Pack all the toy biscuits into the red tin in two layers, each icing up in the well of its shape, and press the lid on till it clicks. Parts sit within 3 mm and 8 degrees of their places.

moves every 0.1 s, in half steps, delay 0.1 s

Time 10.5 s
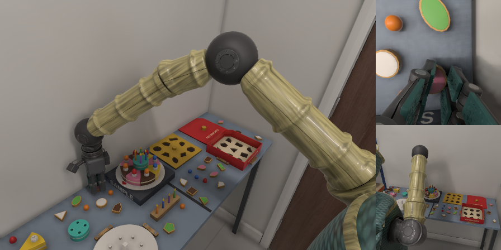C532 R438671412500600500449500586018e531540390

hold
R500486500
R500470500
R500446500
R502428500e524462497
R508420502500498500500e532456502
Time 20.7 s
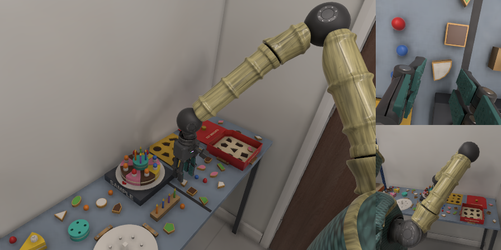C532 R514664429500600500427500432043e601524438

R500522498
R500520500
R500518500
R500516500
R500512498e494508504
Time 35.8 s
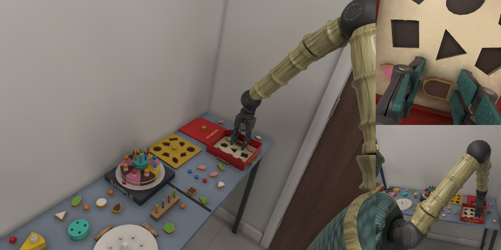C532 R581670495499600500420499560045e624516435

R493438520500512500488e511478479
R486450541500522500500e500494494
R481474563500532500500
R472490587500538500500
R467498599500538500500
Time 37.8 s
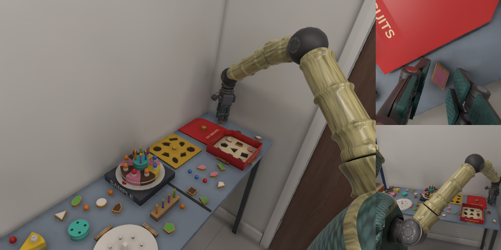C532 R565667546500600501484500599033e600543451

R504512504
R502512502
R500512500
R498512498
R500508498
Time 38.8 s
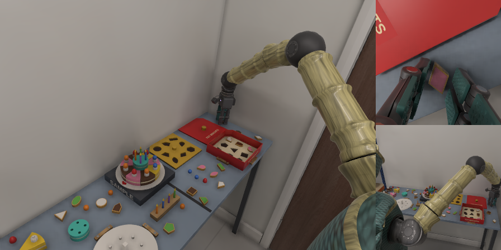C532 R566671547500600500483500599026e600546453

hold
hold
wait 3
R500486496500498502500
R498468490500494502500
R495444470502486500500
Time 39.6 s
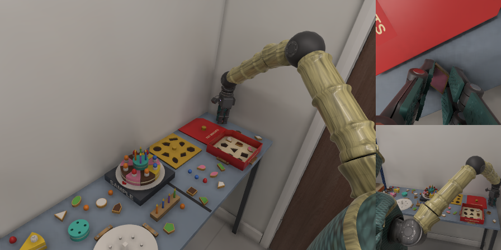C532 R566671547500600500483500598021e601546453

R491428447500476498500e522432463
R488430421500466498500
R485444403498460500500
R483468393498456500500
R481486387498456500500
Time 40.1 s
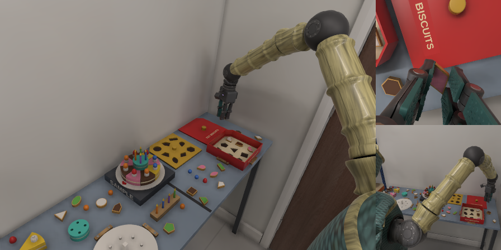C532 R563655531499600501459499591021e607527442

R482498385498456500500e524450459
R481500387498458500500e524458463
R481502389498458500500e520464467
R483508391498456500500e516468469
R485518407498460500500e509482482
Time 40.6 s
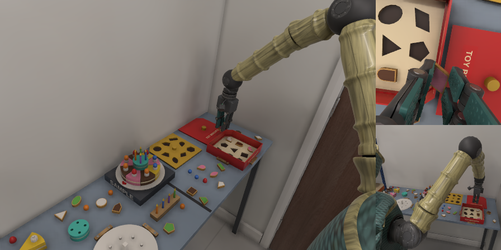C532 R558654501499600501426499567021e612514430

R488530427498466500500e502496496
R492540456498478500500e496508508
R495542478500488500500e491516514
R498530492
R500518498
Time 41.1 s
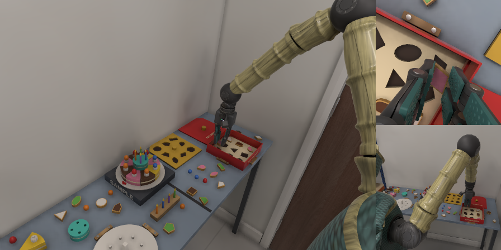C532 R555662484499600500411499545021e612513429

hold
R500502498
hold
hold
R500508500
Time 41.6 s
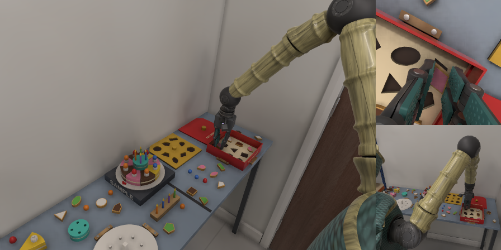C532 R555665484499600500411499545021e611514430

R500518500
R500522500500502500500
R500518500
R500512498
R500508498
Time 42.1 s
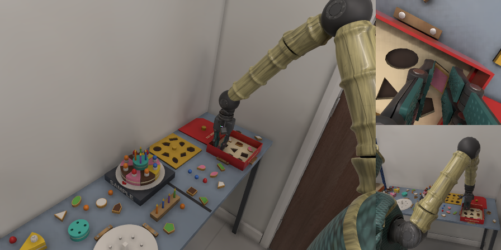C532 R556669484499600500411499546021e609516432

R500506500
R500506500
hold
hold
R498502498500500500510
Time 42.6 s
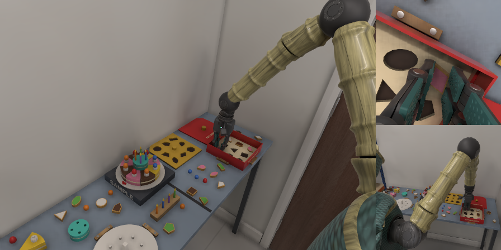C532 R556670484499600500411499546021e608517432

R500502498500500500509
hold
hold
hold
hold
R500486500
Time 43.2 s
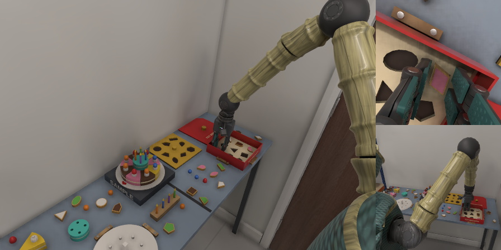C532 R556671484499600500411499546030e608517432

R500468500
R500444498
R498428496500500498500e529466471
R494420490
R491422480500498500506
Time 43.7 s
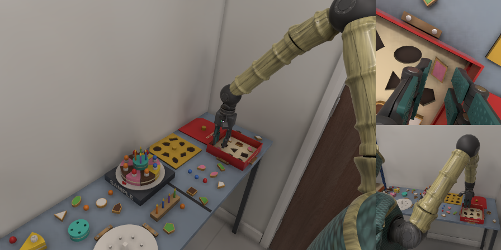C532 R556660483500600500411499546030e612511428

R482438459498496500500
R471456439498496500500
R458478420500496498500e478472455
R451494405500496498500
R445500397500496500500
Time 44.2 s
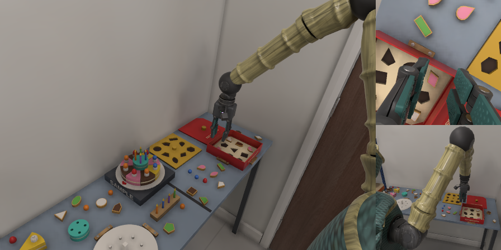C532 R549645470500600500410500543036e613502415

R439500397498494500500
R433500401498494500500e452486460
R427500404e450490460
R424500408498496502500e448494459
R422500412498494502500e446498461
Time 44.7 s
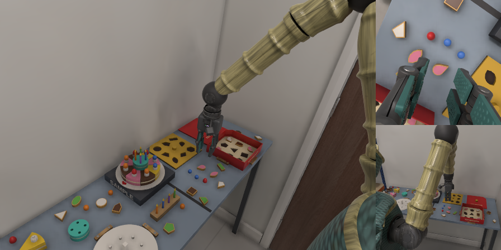C532 R532645443500600500408500539036e599497402

R420500418500494500500e446502465
R416500424500496500500
R412500426498496502500
R409500429498494502500
R407500435
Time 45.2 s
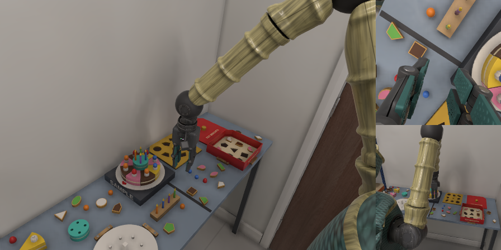C532 R510645421500600500406500535036e583497390

R403500441498496502500e441520477
R401500445498494502500e441524483
R398500451500494502500e439528481
R394502455500496502500e437534481
R392500457500496502500e435538481
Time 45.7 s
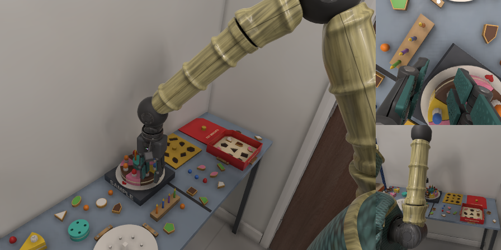C532 R484645405500600500405500530036e566503382

R388500462500494502500e433542483
R385502468e431548487
R383512472500496502500
R381524476500494502500
R387538480
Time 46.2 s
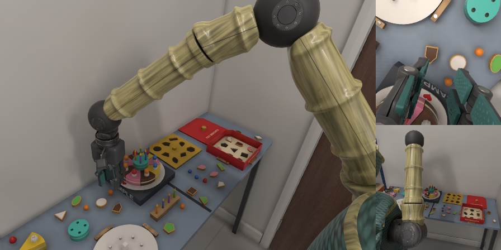C532 R453646395500600500403500526036e546515377

R397548485500496502500e433586525
R414550492500496502500e446582535
R436544499500496502500e460568530
R462530498e477546525
R482518499e491526520
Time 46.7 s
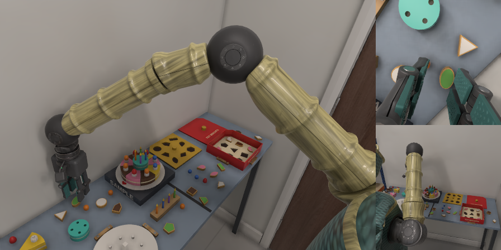C532 R428658392501600499402501522036e529537381

R494508504
R498502502
hold
hold
hold
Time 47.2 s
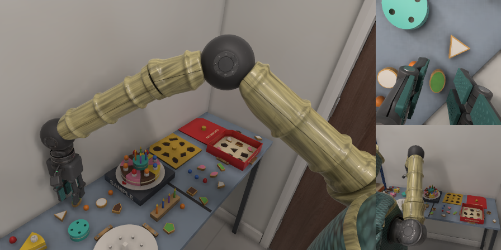C532 R425661391500600500402500522036e528541384

hold
R502500500
R502500502
hold
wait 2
R498510502
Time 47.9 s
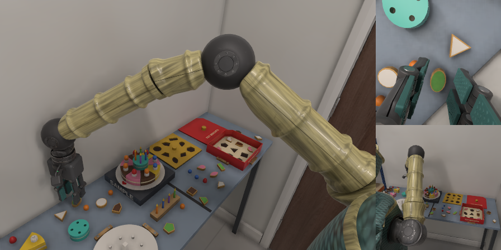C532 R425661392500600500402500522036e528540384

R496520504
R494526504
R496526504
R498524502
R500524500
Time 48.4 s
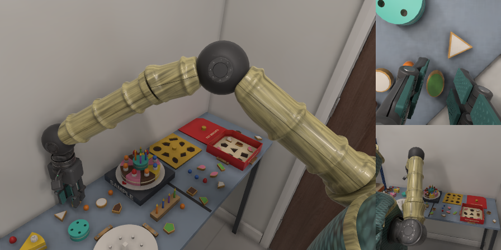C532 R424666393500600500402500522036e526544384

R502522500
R502518500
R500512500
R500508500
hold
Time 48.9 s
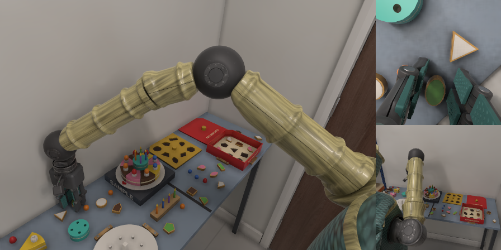C532 R424671393500600500402500522036e524547385

hold
R500498498500500500464
hold
R500500500
hold
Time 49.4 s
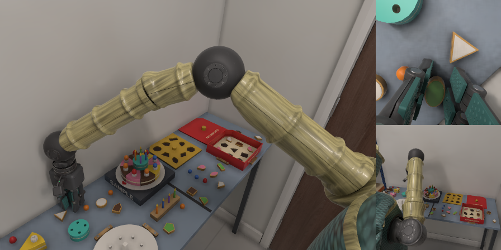C532 R424672393500600500402500522026e524547384

hold
hold
R500486500
R500470500
R500446500e518472503
R502430500
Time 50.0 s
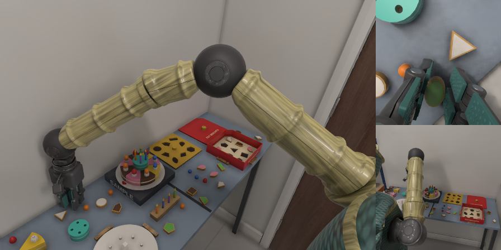C532 R424668393500600500402500522026e525545384

R510420504500496500500
R521418511500490500500
R543418524500484500500
R564418535498478500500e570436539
R582416546498474498500e586432550
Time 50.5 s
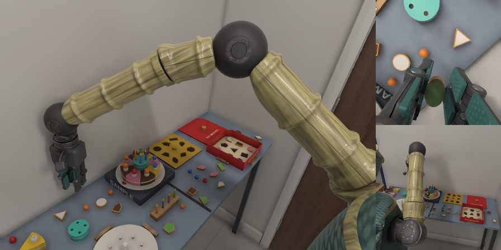C532 R429648396499600500401499515026e535532386

R594418551500472498500e594432551
R598434553500470498500
R599450555500470498500
R599472557498472498500
R599490555498472498500e587478558
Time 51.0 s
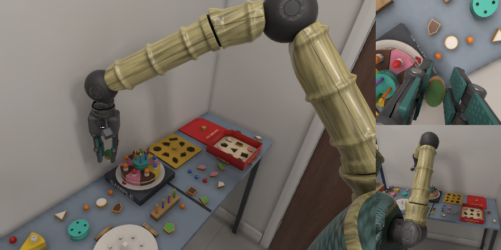C532 R454628409499600500401499488026e560514399

R599500555500472498500e587486558
R597500557500472498500e585488554
R599500557500470498500e588490552
R599500555500470498500e590494550
R600502553500472498500e592498549
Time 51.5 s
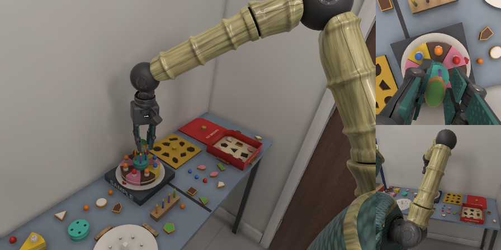C532 R481627424499600499407499462026e585509414

R598500553500472498500e594502545
R597500555500472498500e598506545
R597500555500472498500e598510541
R597502555500472498500e598514539
R598506553500472498500e600520537
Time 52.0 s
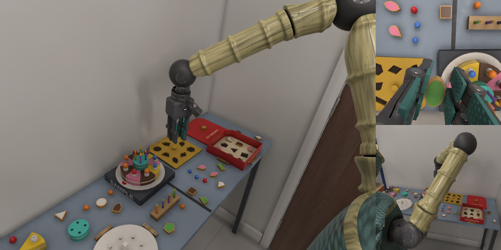C532 R508627439499600499421499439026e612510427

R597518555500472498500e596526537
R597530555500472498500e594532537
R597544555500472498500e590540536
R597554555502472498500e586546534
R597560555502472498500e587550532
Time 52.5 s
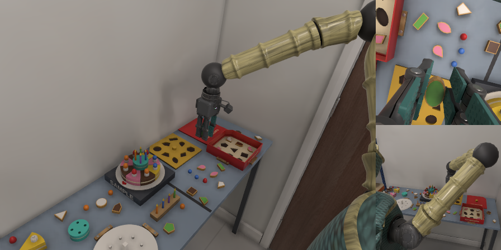C532 R534634454500600499440499420026e639519437

R597562555500472498500e585552530
R597562555500472498500e585554526
R594562553502472498500e581556522
R578562544502474500500
R560562533500478498500
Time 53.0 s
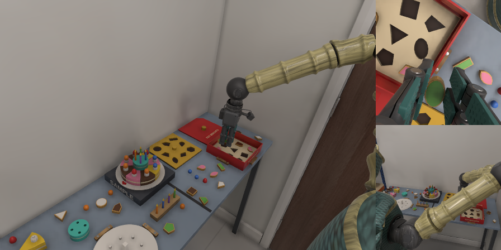C532 R560650469500600499464499407026e663534445

R539556520500486498500
R519546511502492498500e505522512
R508530504
R502516500
R500506498
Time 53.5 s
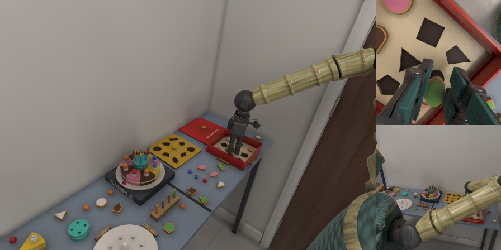C532 R570664474501600499476499403026e669542449

R498502498
hold
hold
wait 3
R498498498
hold
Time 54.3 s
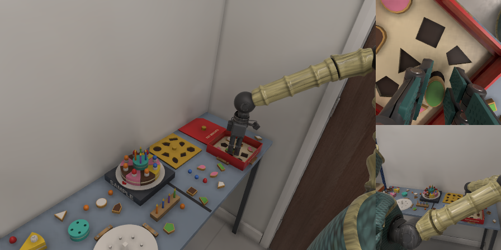C532 R570665474501600499476500403026e668542449

hold
hold
R500508498
R502518498500500502500
R500520500
R500518500
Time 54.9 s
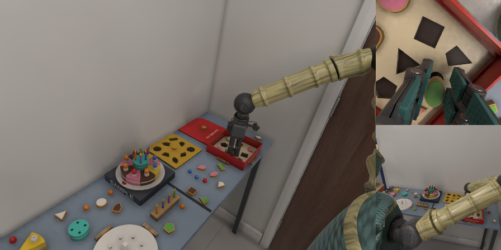C532 R570667473500600499476499403026e667543450

R500512500
R500510498
R500506498
R500504500
R500504500
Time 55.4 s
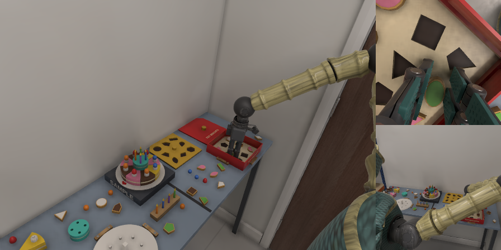C532 R570670474500600499476499403026e666544451

hold
hold
hold
R500498498500500500510
hold
hold
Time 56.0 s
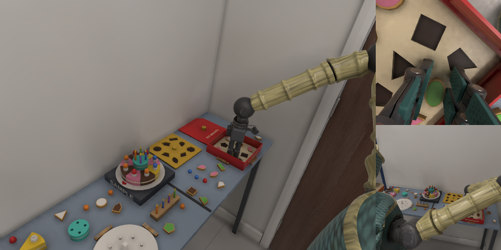C532 R570671474500600499476499403027e666544451

hold
hold
hold
R500486500e506500498
R498468500e512494493
R498446498e519484483
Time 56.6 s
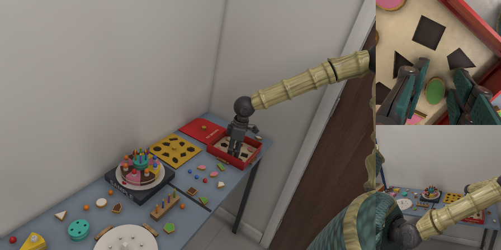C532 R570669474500600499476499403036e667544451

R498428498e521478477
R492420494500504498500e517472477
R483418489500508498506e505466476
R467418480500512500500e485456475
R451418470500518500500e469450474
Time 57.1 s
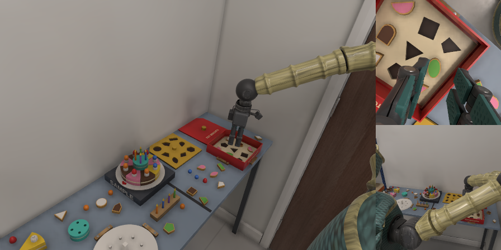C532 R567649472500600500472499404039e671538445

R432418457500522498500e447444475
R420422450500522498500
R411436446500522500500
R405454441500522502500e413450478
R401476441498522502500e405460481
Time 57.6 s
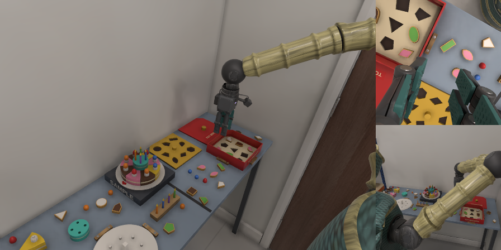C532 R547629460500600500453500412042e656522437

R403494441498522500500e399468483
R403500441500522500500e397472479
R403500441500522502500e399474475
R405500441500522502500e401480473
R405502441500522502500
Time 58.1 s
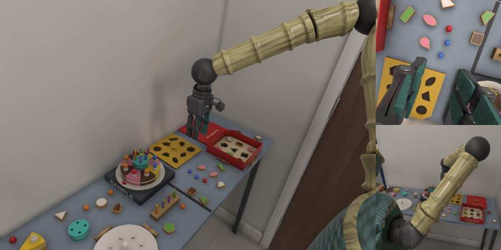C532 R521627443501600500436501424042e627512430

R403502441498522502500
R403500443500522502500e405492467
R405500441500522502500
R407502443500522502500
R405502443500522502500
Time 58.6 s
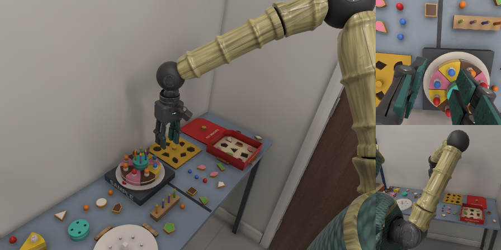C532 R494627427501600500421501439042e600508420

R403500443500522502500e412508460
R403502441500522502500e414514460
R405508443500522502500e412516456
R405518443500522502500e410520454
R403530443500522502500e406528453
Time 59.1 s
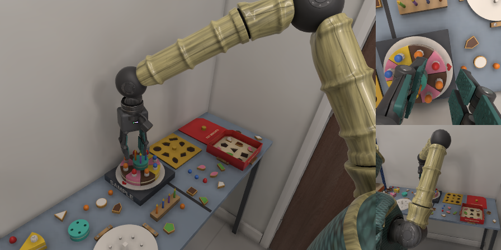C532 R468628412501600500410500457042e575510408

R403546443500522502500e404540453
R403556443500522502500e404548453
R405560443500522502500e406554453
R405562443500522502500e408560451
R407564445500522502500e412566452
